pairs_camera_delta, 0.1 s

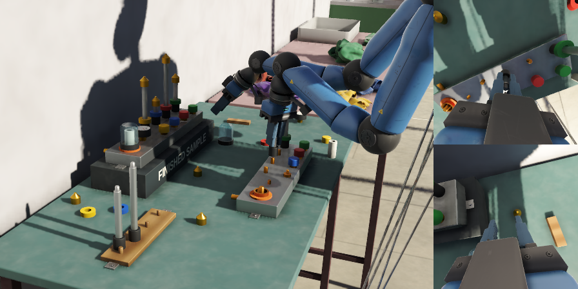R 5 -124 1945, -60 64 48, 37 -32 87, 41. L 162 -12 1613, -11 88 46, 83 -18 54, 14. Base. Camera 655, 3 -94 -35

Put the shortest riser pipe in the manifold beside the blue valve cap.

R: position x=-20 y=+10 z=+40 rotation rx=+0.4 ry=+3.0 rz=+2.4 | L: position x=-1 y=+0 z=+0 grip=-14 | base forward=+0 left=+0 turn_left=+0.0
